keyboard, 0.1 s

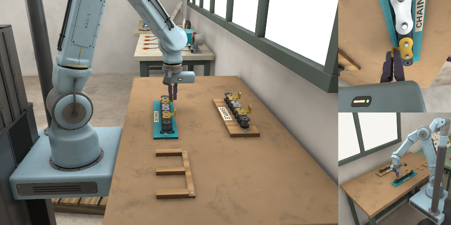R 10 365 981, 0 100 0, -100 0 -4, 4. Camera 422, 0 40 92, 100 0 0

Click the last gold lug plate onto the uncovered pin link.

> a1 f1 x4
